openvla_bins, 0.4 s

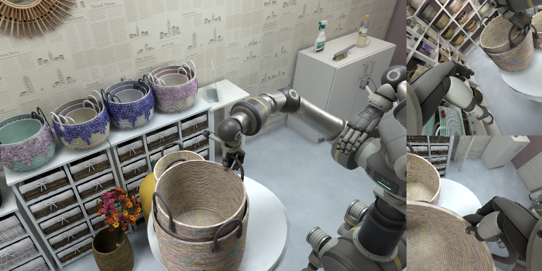R 85 112 1112, -19 89 41, 52 -26 81, 2, tips 14 31 104, 18 46 106, 8 46 105, -10 40 102, -24 41 92. L 431 17 904, 3 79 62, 84 -36 41, 81, tips 13 10 103, 18 -89 104, 3 -90 105, -11 -90 102, -24 -88 86. Camera 1935, -3 -79 -61

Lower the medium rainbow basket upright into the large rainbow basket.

128 133 131 128 128 128 0 128 128 128 128 128 128 128 128 128 128 128 128 128 128 128 128 128 128 128 128 128 255 128 128 128 128 128 128 128 128 128 128 128 128 128 128 128
